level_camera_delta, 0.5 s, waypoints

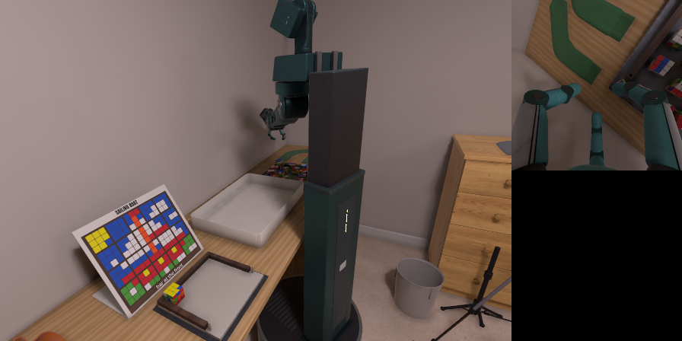R 133 456 1720, 25 91 34, -41 42 -81, 58, tips 0 -37 152, 32 19 152, -32 19 152. Base. Camera 1443, -3 38 93, 100 7 0

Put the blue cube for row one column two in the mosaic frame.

R494508474476475532499t500500500i500499500m500499500
